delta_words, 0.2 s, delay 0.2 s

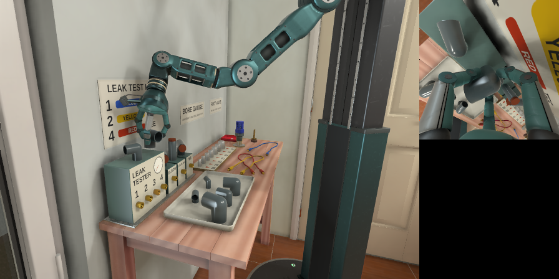R -197 185 772, -20 97 13, -3 -14 99, 34, tips 0 -25 152, 21 12 151, -23 13 152. Base. Camera 1211, 0 24 97, 100 -1 0

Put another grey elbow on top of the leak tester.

R down 17 away 1 tipaway 0 close 15t500521490i478487488m525484485 B500500500
